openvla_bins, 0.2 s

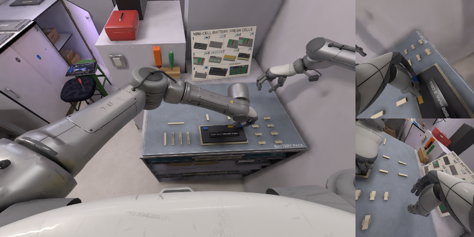R 463 -157 714, 1 55 84, -89 -38 25, 35, tips 14 25 134, 26 76 136, 7 76 135, -11 43 71. L 321 40 695, -10 58 80, -99 2 -14, 7, tips 17 -35 122, 18 -67 123, 7 -48 68, -12 -46 60. Base. Camera 660, 0 -55 -84

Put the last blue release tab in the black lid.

128 128 128 128 128 128 87 128 128 128 128 128 128 128 128 128 128 128 128 128 128 128 129 127 129 0 128 127 128 128 128 128 128 128 128 128 128 128 128 128 128
